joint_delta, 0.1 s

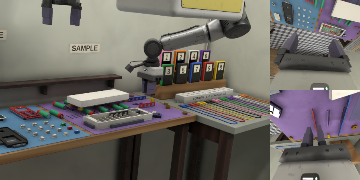R joints 29 62 -63 104 56 -70 -43, 390 -369 70, 0 0 -100, 100 -8 0, 16. L joints 75 26 -79 116 80 -100 88, 420 51 333, 0 0 -100, 0 -100 0, 94. Torso joints 487. Base. Camera -563 778 405, 65 -73 -22, -73 -68 9

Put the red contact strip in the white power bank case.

R496493498489494507498500 B500500500
